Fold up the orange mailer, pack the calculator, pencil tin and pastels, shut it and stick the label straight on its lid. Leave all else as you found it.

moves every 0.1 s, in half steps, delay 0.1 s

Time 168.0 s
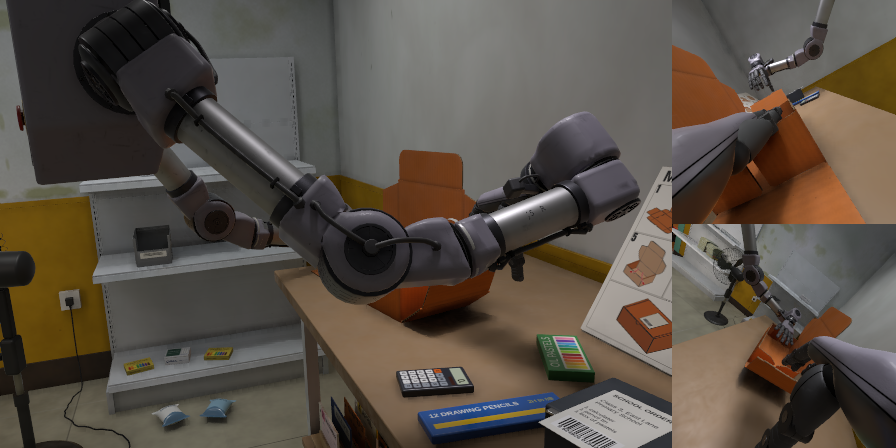C512 R558563451492598519462479590096t515487623i526604625m505606625r484606622l460602603e507545393 L512600536511587452451546574028t550395574i530357597m505346602r480355597l454372578e429559543

Ll500498495
Ll500499495
Ll500499496
hold
Ll501502502
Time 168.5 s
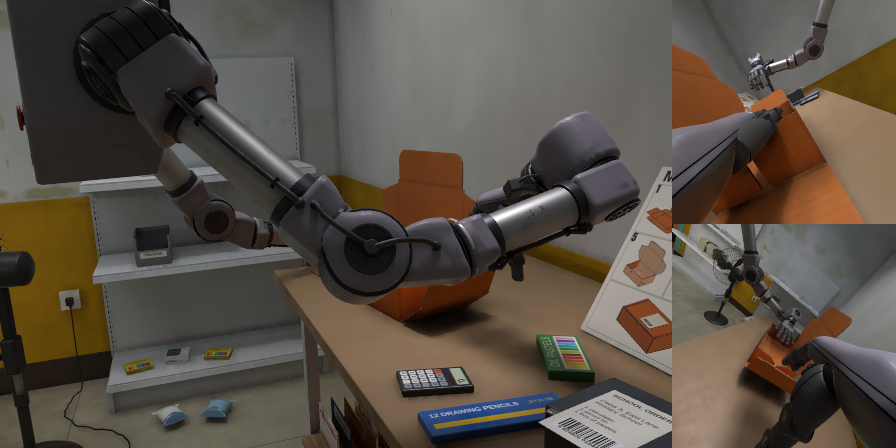C512 R558563451492598519462479590096t515487623i526604625m505606625r484606622l460602603e507545393 L512600536511587452451546574028t550395574i530357597m505346602r480355597l454371574e429559543

Ll501503504
Ll501503505
Ll501502504
Ll501502504
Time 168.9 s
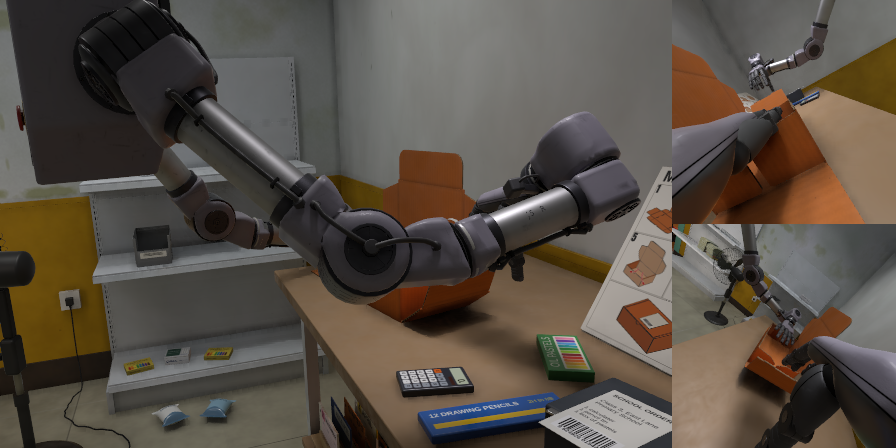C512 R558563451492598519462479590096t515487623i526604625m505606625r484606622l460602603e507545393 L512600536511587452451546574028t550395574i530357597m505346602r480355597l455375579e429559543

hold
Ll501501503
Ll501501502
Ll501501502
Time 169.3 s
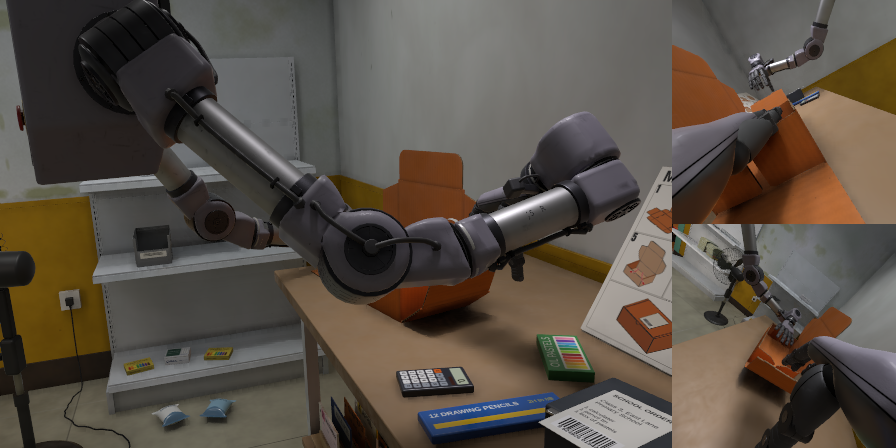C512 R558563451492598519462479590096t515487623i526604625m505606625r484606622l460602603e507545393 L512600536511587452451546574028t550395574i530357597m505346602r480355597l455377583e429559543

Ll501501502
hold
Ll501501502
hold
R498508501500496500500t500509501i500497500m500496500r500497500l501498501
R498518507498490499500t500510501i499493500m500492500r501493500l501495503
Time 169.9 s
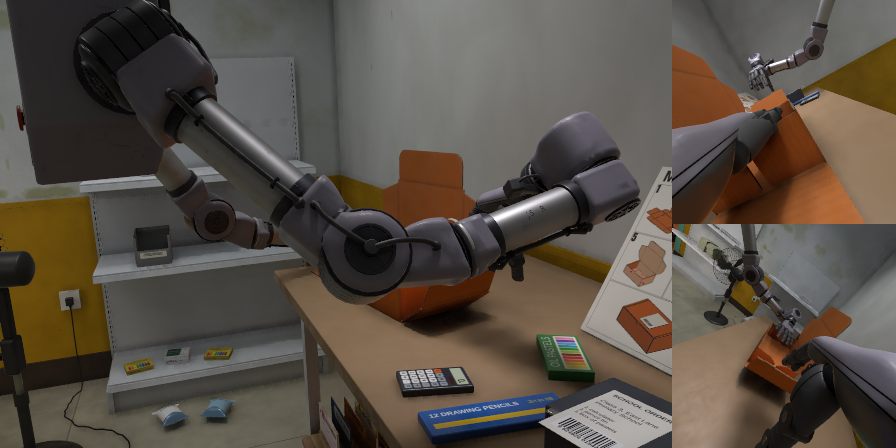C512 R558563451491598519461479590096t515490623i526602625m505605625r484605622l460602603e507545394 L512600536511587452451546574028t550395574i530357597m505346602r480355597l456378585e429559543

R499532513495486497500t500509501i499492500m500490500r501491500l502493504
R502544514493482496500i500499499m500494500r500496500l501493503
R501548510491482496500i500499499m500496500r500496500l500498501 Lt500500501
R502544506491486496500t500504500i500499500m500499500r500497500l500499501 Ll501500501
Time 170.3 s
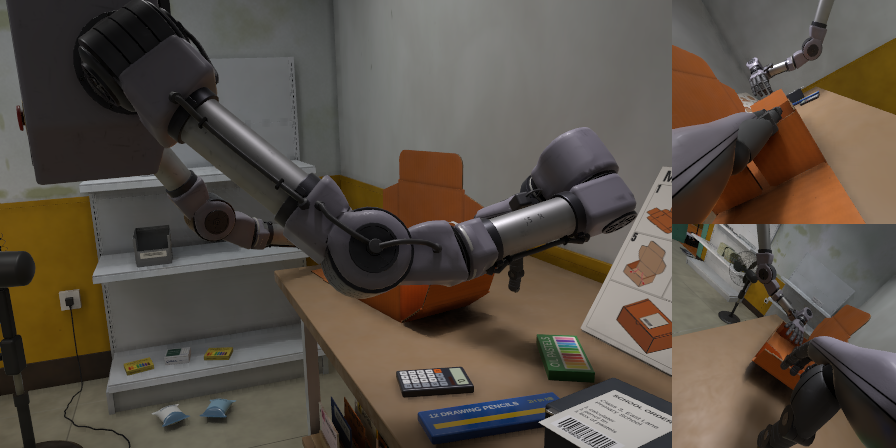C512 R558570454492599514452484586083t515498624i525597625m505596625r485598622l462594607e508545398 L512600536511587452451546574028t550395574i530357597m505346602r480355597l456378585e429559543

R491532521495490495500t500509501i500496501m500499501 Lt500501501
R473514551499496498500t499500500i500499500m500499500 Lt499500500
R458500574505500503500t500498500i500499500m500498500r500498500l500499501 Lt499500500l501502502
R452494582508500506500 Ll501503503
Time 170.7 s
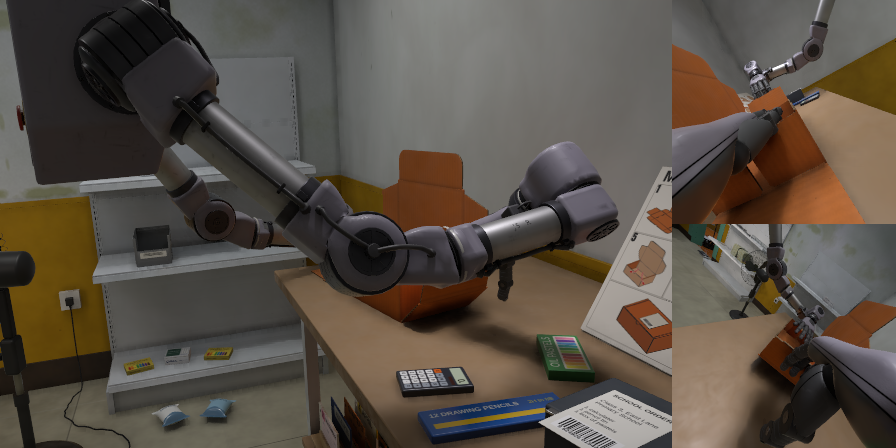C512 R554575464492599512447486583077t515501625i525594626m505594625r485595622l462594607e506549407 L512600536511587452451546574028t550395574i530357597m505346602r480355597l456379586e429559543

R454496579513500509500t500500499i500499500m500498500r500498500l500498501 Ll501501501
R457498575518500512500t500504500i500498500m500499500 Ll500499499
R463506562520500511500t500511501i500494501m500497500r500497500l500499500 Ll500498498
R467514553518500512500t501519500i499490500m500495500 Ll500498498
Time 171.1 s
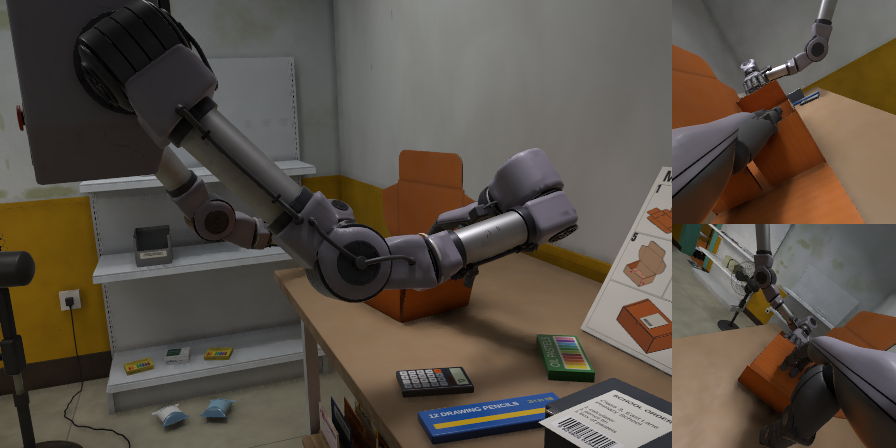C512 R545574480485596523448473581070t515505625i524591626m505591625r485592622l463591608e501553415 L512600536511587452451546574028t550395574i530357597m505346602r480355597l456379587e429559543

R470522548513500509500t501521499i499489500m500494500r500495500l501497501 Ll500499498
R473526543t501521497i499488499m500492500 Ll500498498
R475526538497500497500t499490500i500501500m500498501r500495500l501495501 Ll500499498
R478522533485500492500m500502501
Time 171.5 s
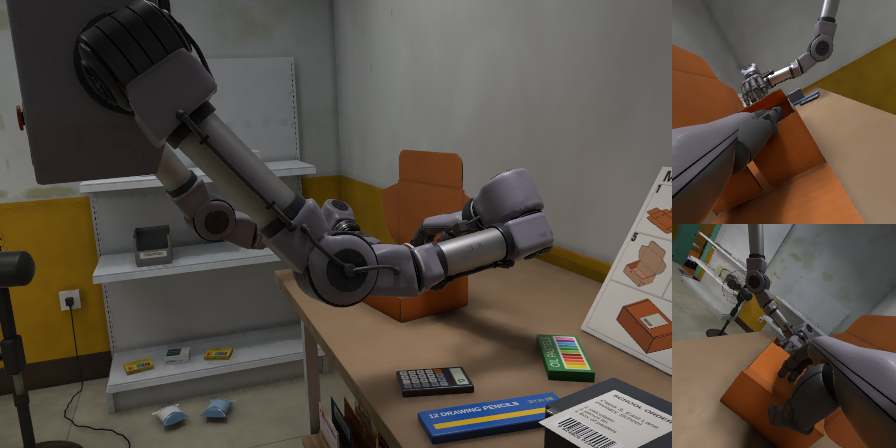C512 R540579489483595527449468579039t516525624i523578625m505581625r486587622l464587609e497556421 L512600536511587452451546574028t550395574i530357597m505346602r480355597l455377584e429559543

R482520526478500488500t499488501i500504500m500499501r501494500l501496500 L493518496l501501500
R484520523472500483500t500496500i500501500m500500501r500498500 L492512494
R488522516472500483500r500499500 L492508494
R491522507475500486500m500502501 L493504496l501501502
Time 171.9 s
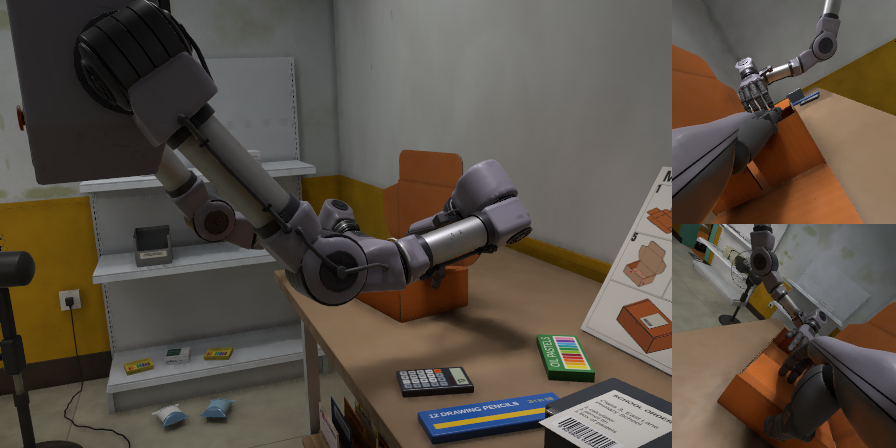C512 R537583494493599510446487583055t515512625i524583626m505581626r486583622l464583610e494557428 L512599536510587452451546574028t550395574i530357597m505346602r480355597l456378584e429560543

R496522501480500489500t500501500i500498500m500501500r500499500l500499500 L495502495t501500500
R498522499487500491500 Ll501501502
R498520499490500493500t500503500i500498500m500499500r500497500l501497500 L497504497
R499518496492500494500r500495500l501495500
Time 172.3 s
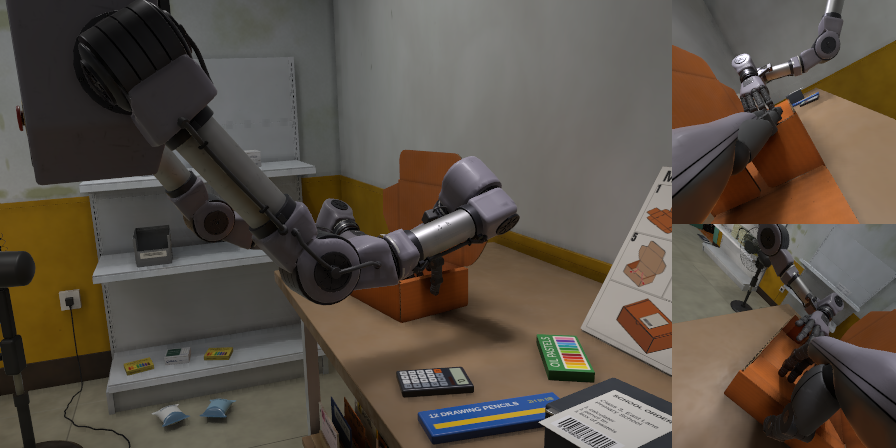C512 R537587494500600499446500584054t515513625i524581626m505582626r486582622l465581610e492557430 L511599535509587452451546574028t551395574i530357597m505346602r480355597l456379586e429560543

R501516496493500496500t500507499i500498499m500498499r500495500 Ll500499500
R500516494492500494500 Lt499500500
R501514496492500494500t500506500i500496500m500496500r500496500l501497500 Ll500499499
R499514496492500494500t500504500i500496500r500496500l501496500 Lt499499500l501501502
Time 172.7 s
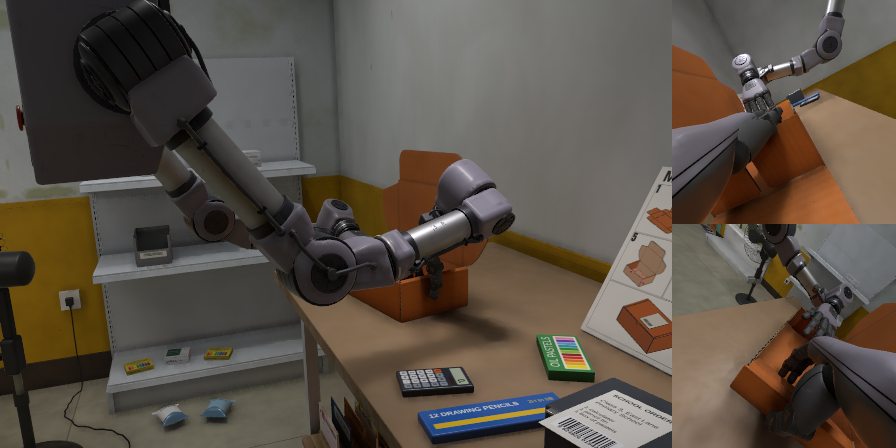C512 R538590493504600494446507584044t515519624i523579625m505579625r487576622l466577610e491558431 L511599535510587452451546574028t550395574i530357597m505346602r480355597l456378586e429559543

R501514496490500494500t500504500i500496500m500496500r500496500l501496500 Lt499499500l501503503
R501514496490500494500t500504499i500496500m500496500r500496500l501496500 Lt499500500l500499498
R501512496t500504499i500496500
R500510494498500499500t500503500i500496500m500497500r500497500l501497500
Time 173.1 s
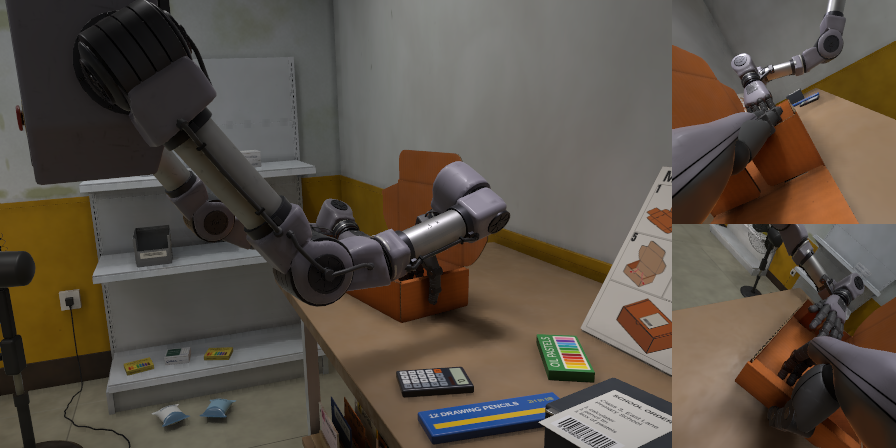C512 R538592492507599488447513583035t515524623i523574625m505574625r487571622l467572610e490558432 L511599535510587452451546574027t550394574i530357597m505346602r480355597l456378586e429559543

R502508493502500501500t500503500m500497500 Lt502501500l500498498
R504508491510500506500t500503500i500497500m500497500r500497500l500498500 Lt502500500l500499499
R504506491513500509500t500503500i500496500m500497500r500497500l500498500 Lt501500500
R503504489515500510500r500497500l501497500 Lt500500499
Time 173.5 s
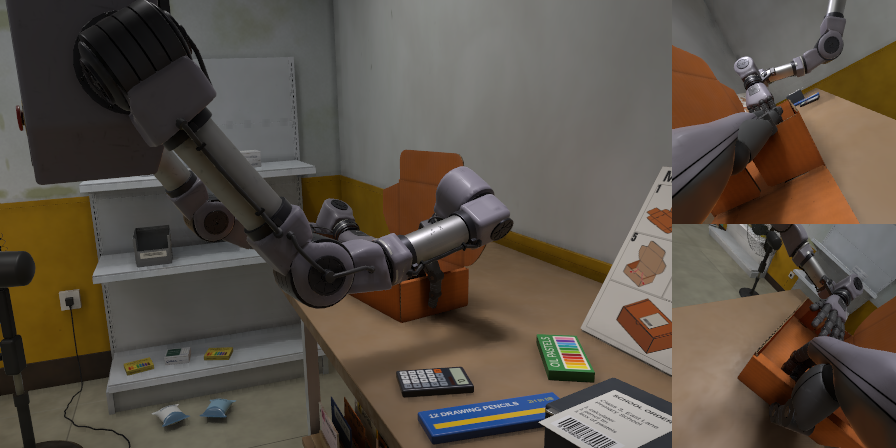C512 R538593491503600494446507584028t515528623i523572625m505571625r487568622l467569610e491558429 L511599535510587451451546574028t552395574i530357597m505346602r480355597l455377584e429559543

R504502491515500510500t500502500i500496500m500497500r500497500 Lt501501499l501501501
R504502491517500510500t500504499i500495499m500497499r500498499l501497500
R504502493515500508500t500505499i500495499m500497499r500498499 Lt500500501
R502502491508500506500t500506499i500494499m500497499 Ll501500501
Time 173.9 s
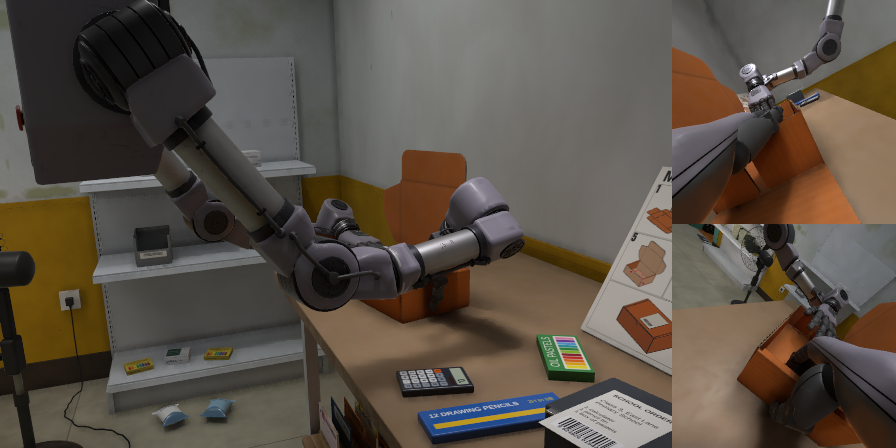C512 R539594490496600505446494584023t515531623i522569625m505568625r488566621l468565610e493558425 L511599535510587452451547574029t553395574i530357597m505346602r480355597l456378585e429559543

R502500493507500504500t501505499m500497500l500499500 L498506499t498499501l501501501
R502500493512500507500t501506499i500494499m500496500l500498500 Lt497499500l501500501
R503500495515500508500t501507498i499493498m500496499 Lt499500500
R503498495513500509500t501508498i499491498m500495499l500498500
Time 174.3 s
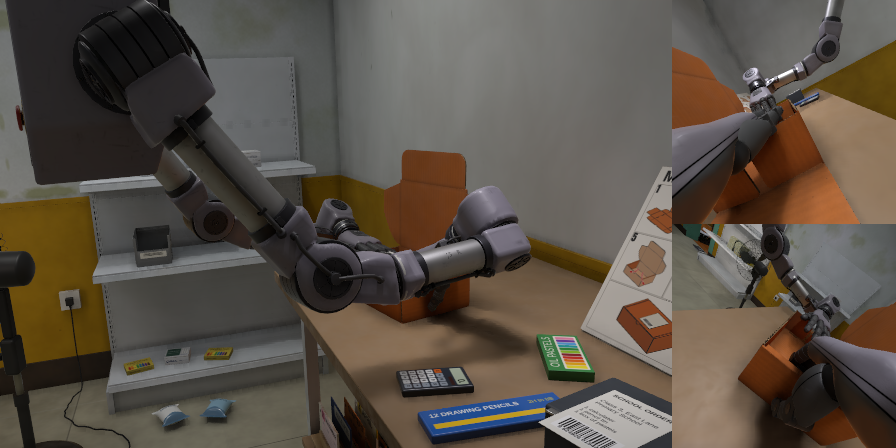C512 R539594489492599513447484583018t516534623i522567625m505567625r488565621l468564610e494558423 L511599535510587452451546574028t551395574i530357597m505346602r480355597l456378585e429560543

R501498496510500506500t501509497r500499500 Lt499500500
R499498498505500503500t501509497i499490498m500495498r500498500 Lt498499500
R499500498t501511497i499490498m500494498l500498500
Rt501512496i499490497 Ll500500499
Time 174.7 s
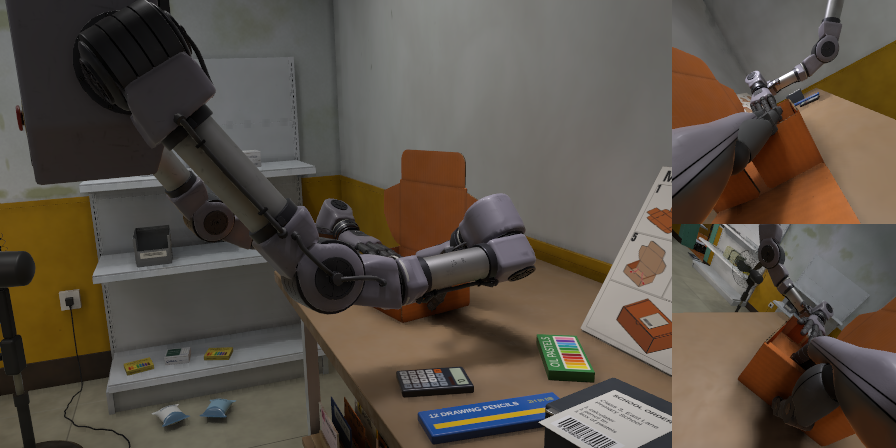C512 R539593489489598517447479582015t515535622i522565625m505565625r488564621l469563610e494558422 L511599535510587452451546574027t551394574i530357597m505346602r480355597l456378586e429560543

Rt502513496i499489497m500494498r500498500 Lt500501500
Rt502515495i499489497m500494498l500498500 Lt501501500
Lt500501500l500499498
Rt502517494i499488496m500494498r500498499 Lt501500500l500498497
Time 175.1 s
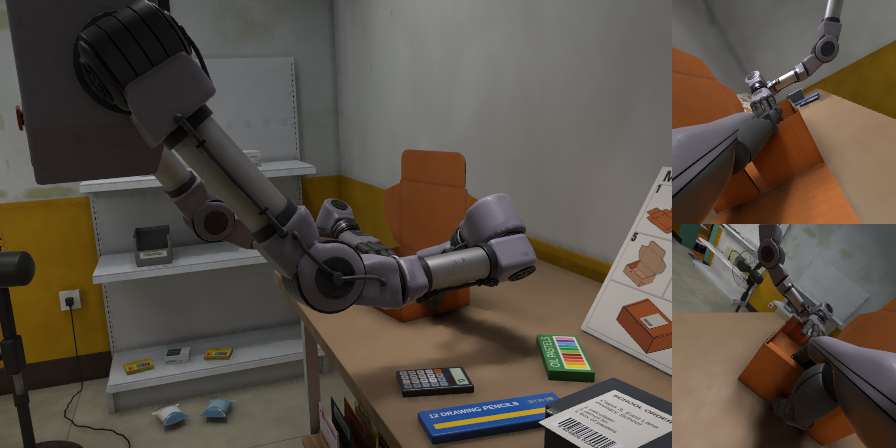C512 R539593489489598517447479582012t515536622i522563625m505563624r488563621l469561610e494558422 L512599535510587452451546574028t551395574i530357597m505346602r480355597l456380588e429559543

Rt502518493i499488496m500494498r500497499l500497499 Ll500498496
R499500502t503519493i499488496m500494498l500497499 Ll500498496
R499500504t503520492i499488496l500498499 Lt499500501l500497495
Rt503520492i499489496m500495499r500499500l499499500 Ll500497494
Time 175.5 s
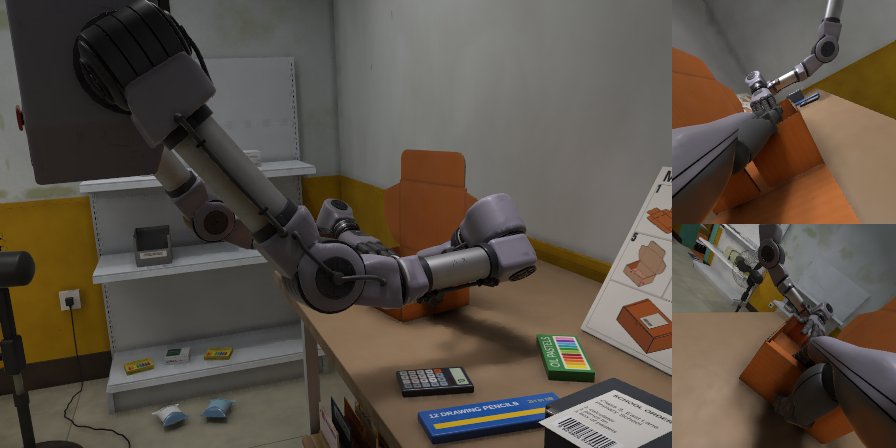C512 R539593489489598517447480582004t515540622i522560624m505559624r488560620l469559609e494558422 L511599535510587452451547574028t552395574i530357597m505346602r480355597l456379588e429559543

Rt503520492i499488496m500495499r500499500l499499500 Ll500496493
Rt503521491m500494498l499499500 Ll500496492
R497500503500500500500t504522490i499486495m500493498r500498500l499498500 Ll499496492
R497506503495500497500t503521491i499487496m500494498r500499500l499498500 Ll500496493
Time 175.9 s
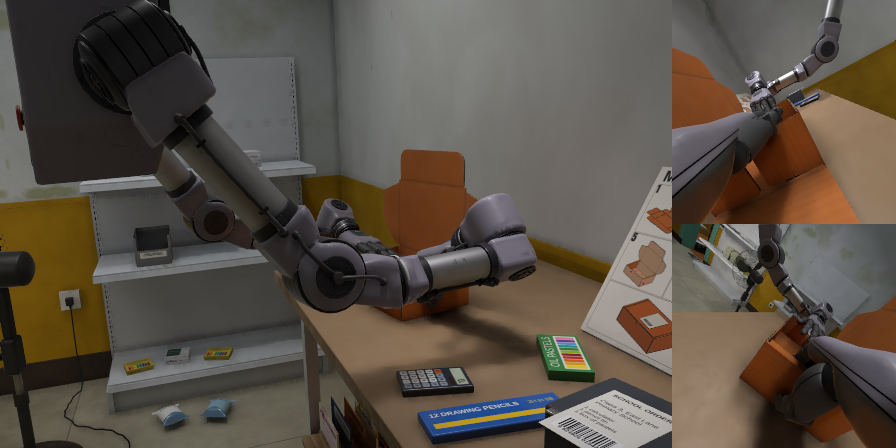C512 R539593489489598517447480582004t515540622i522559624m505559624r488560621l469560609e494558422 L511599535510587452451547574028t551395575i530357597m505346602r480355597l455377584e429559543

R494514502493500496500t503518493i499489496m500495498l499498500 Lt500500499l500496493
R494520500500500500500t503516494i499490497m500496498r500499500l498498499 Ll500497493
R493528496510500507500t503514495i499491497l498498500 Ll500497493
R490536494511500509500t502513495i500492497m500497499l498499500 Ll500497493
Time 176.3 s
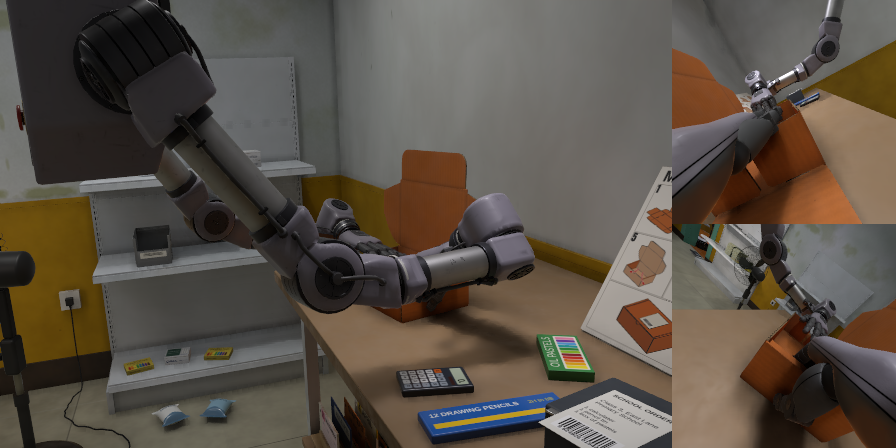C512 R539594489490598516447481582004t515540622i522559625m505558624r488559621l470559609e494558423 L512599535510587452451547574028t551395574i530357597m505346602r480355597l455374580e429559543

R486544494508502508500m500496499 Ll500497493
R484544494 Ll500498494
R482546495502500506500t501511496i499492498 Ll500499496
R481544493m500497499l500499500 Lt500500501l500499497
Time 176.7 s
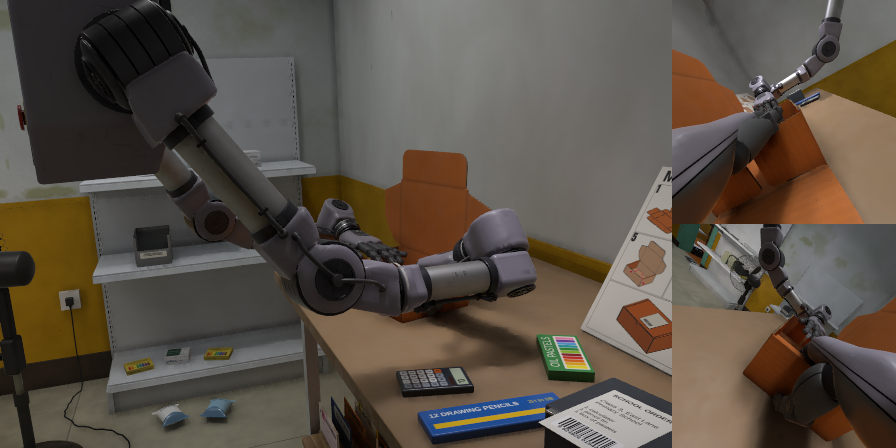C512 R539597489487596523447474580004t515539622i522559624m505558624r488559621l469560609e494558421 L512599535510587452451547574028t552395574i530357597m505346602r480355597l454372577e429559543

R483540492 Ll500500497
Ll500499497
Ll500499497
R484538494t501508498i500495498m500498499 Ll500499497
R486528496497502503500t500503500i500498500m500499500l500499500 Lt497499500l500499497
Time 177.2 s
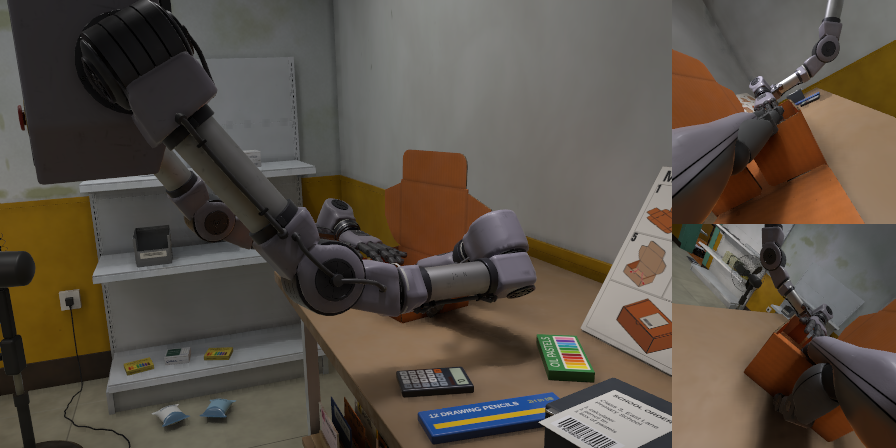C512 R539597489487597522447474581004t515539622i522559625m505558624r488558621l469561609e494558421 L512599535510587452451547574029t553396575i530357597m505346602r480355597l454373578e429560543

R491516498492502500500t500499500i500501500m500501500r500501500l500501500 L493502498501500502500l500499497
R496504499492502500500 L497480503503500495500l500499497
R501492502491500498500t500498500r500501500l500501500 L499456511507500490500t500500499l500499497
R502484506483500492500i500501500m500501500r500501500l500502500 L491444536514494492500t503501500l501501501
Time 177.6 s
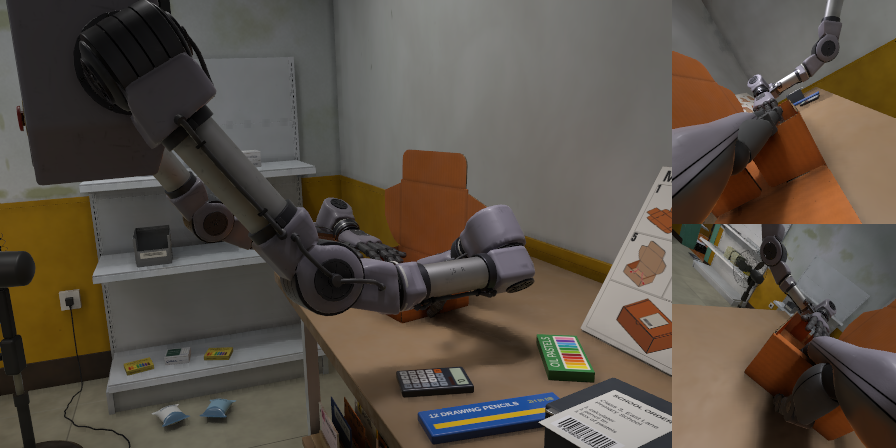C512 R539597489489598518447479582007t515539622i522561625m505560625r488559621l469562610e494558422 L512598535511587453452546574028t551395575i530357597m505346602r480355597l455373579e428560543

R503478510477500486500t500497500i500503500m500503500r500503500l499503500 L478448562520486498500t505501500l501502503
R498480509474500482500t500491501i501508500m500508500r499508500l498508500 L464458581524480506500l501502503
R498482507474500482500t500485502i501510500m500511500r499510500l498509500 L458466589526478509500
R499490502483500490500t500484502i501511500m500512500r499511501l498510500 L456470589524480512500
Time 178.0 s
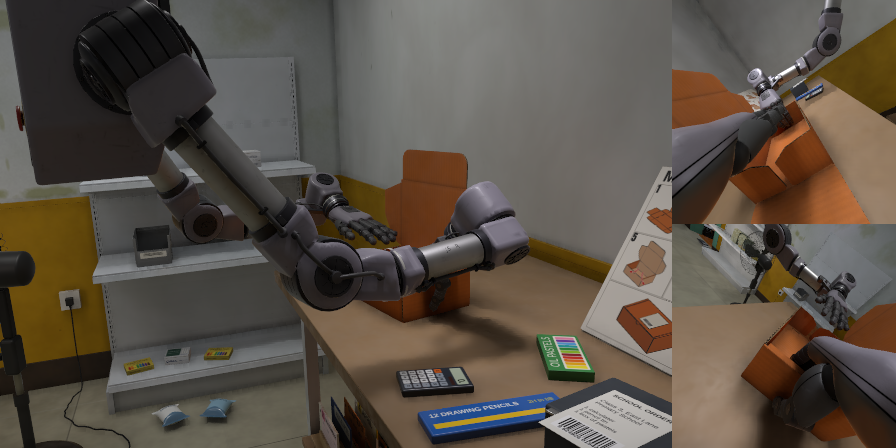C512 R539593489500600500445499584019t515531623i522567625m505566625r488565621l468568610e493558427 L506586550516594470444534575029t555396574i530357597m505346602r480355597l456377585e418560552

Rt500485501i501511500m500512500r499512501l498511500 L460472586522480512500
Rt500487500i501511500m500511500r499513500l498511500 L468476571519482509500
R500500500500500500500t500488500i501511500m500511500r499512500l498511500 L477484550514488506500
Rt500489500i501510500m500510500r499511500 L486492525509494504500
